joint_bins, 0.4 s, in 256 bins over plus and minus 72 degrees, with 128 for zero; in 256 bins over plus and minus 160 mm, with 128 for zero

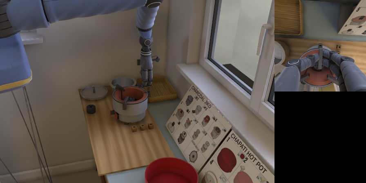R joints 99 20 -128 91 -55 7 -92, 804 -102 995, 0 0 -100, -30 -96 0, 6, tips 0 -14 176, 15 14 178, -15 14 177. Torso joints 927. Camera -96 -1410 1847, 47 73 -50, 84 -54 1

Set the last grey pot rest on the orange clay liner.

125 126 132 125 120 126 126 0 128 128 128 128 128 128 128 128 128 127
